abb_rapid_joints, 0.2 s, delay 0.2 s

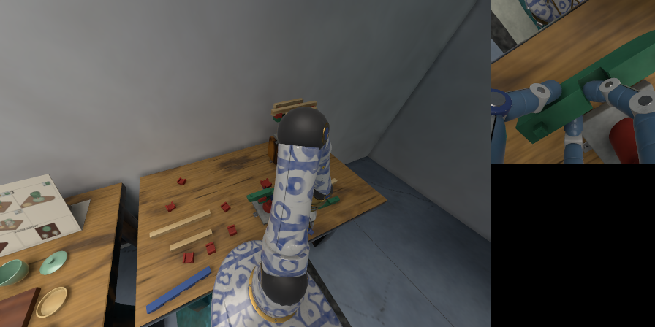R joints 24 28 -38 137 40 36 -126, 221 -219 91, 0 18 -98, 87 48 9, 24, tips 0 -21 146, 16 9 145, -17 10 146. Torso joints 575. Base. Head -24 45. Camera 15 117 803, 65 -29 -70, -41 -91 0
MoveAbsJ [24.4,28.3,-38.1,137.3,40.3,36.1,-125.7], vmax, fine, tool0;
g_MoveTo 23.7;
Set_thumb [0.0,-20.7,145.7];
Set_index [16.3,9.4,145.3];
Set_middle [-17.2,10.4,145.8];
Set_torso [575.3];
Set_base [0.0,0.0,0.0];
Set_head [-24.2,44.8];

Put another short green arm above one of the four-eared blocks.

MoveAbsJ [5.9,11.6,-53.4,131.6,18.9,52.1,-101.2], vmax, fine, tool0;
g_MoveTo 8.7;
Set_thumb [0.0,-13.3,142.7];
Set_index [9.9,5.6,142.3];
Set_middle [-8.8,3.9,141.8];
